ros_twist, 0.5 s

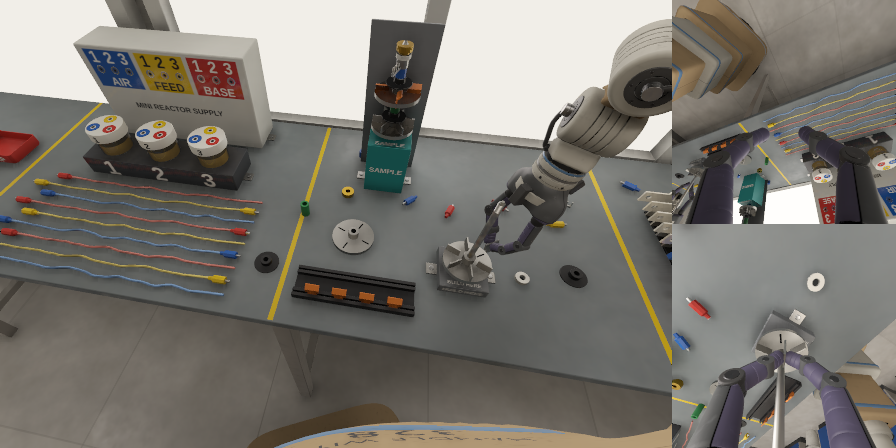R 340 -364 100, -1 19 -98, -100 -7 0, 0, tips 0 -7 146, 0 7 147. L 337 308 269, 18 -18 -97, 71 70 0, 33, tips 0 25 146, 0 -25 147. Base. Head -14 52. Camera 92 -18 566, 60 -15 -79, -24 -97 0

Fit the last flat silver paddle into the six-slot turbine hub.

right_twist: {linear: {x: 0.002, y: -0.001, z: -0.019}, angular: {x: -0.01, y: 0.00, z: 0.10}}
right_gripper: {position: 0.000}
right_thumb: {thumb_x: 0.000, thumb_y: 0.000, thumb_z: 0.000}
right_index: {index_x: 0.000, index_y: 0.000, index_z: 0.000}
left_twist: {linear: {x: -0.001, y: 0.000, z: 0.000}, angular: {x: 0.00, y: 0.00, z: 0.00}}
left_gripper: {position: 0.034}
left_thumb: {thumb_x: 0.000, thumb_y: 0.000, thumb_z: 0.000}
left_index: {index_x: 0.000, index_y: 0.000, index_z: 0.000}
cmd_vel: {linear: {x: 0.000, y: 0.000}, angular: {z: 0.000}}
head: {pan: 0.00, tilt: 0.00}
